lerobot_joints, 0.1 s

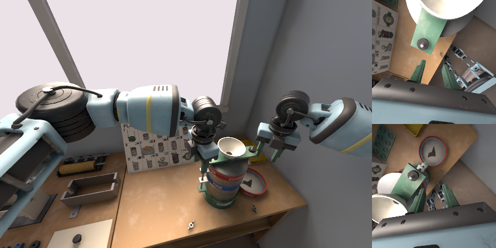R joints 90 55 -74 107 -92 100 -103, 438 -294 321, 1 0 -100, -45 -89 -1, 42. L joints 111 5 -99 90 -78 82 17, 402 -47 316, 0 0 -100, -91 -41 0, 42. Torso joints 514. Base. Camera 104 1 696, 82 1 -57, 1 -100 0
{"right_j1.pos": 90.5, "right_j2.pos": 55.3, "right_j3.pos": -74.0, "right_j4.pos": 106.6, "right_j5.pos": -92.1, "right_j6.pos": 99.7, "right_j7.pos": -102.8, "right_grip.pos": 38, "left_j1.pos": 110.6, "left_j2.pos": 5.0, "left_j3.pos": -99.5, "left_j4.pos": 89.8, "left_j5.pos": -77.8, "left_j6.pos": 81.9, "left_j7.pos": 17.1, "left_grip.pos": 38, "t1.pos": 513.8, "forward.pos": 0.0, "left.pos": 0.0, "turn_left.pos": 0.0}

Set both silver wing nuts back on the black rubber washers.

{"right_j1.pos": 85.0, "right_j2.pos": 61.0, "right_j3.pos": -75.4, "right_j4.pos": 112.7, "right_j5.pos": -95.0, "right_j6.pos": 94.8, "right_j7.pos": -103.7, "right_grip.pos": 38, "left_j1.pos": 107.8, "left_j2.pos": 7.0, "left_j3.pos": -102.6, "left_j4.pos": 98.7, "left_j5.pos": -82.2, "left_j6.pos": 77.4, "left_j7.pos": 24.3, "left_grip.pos": 38, "t1.pos": 513.5, "forward.pos": -0.1, "left.pos": 0.1, "turn_left.pos": 0.0}
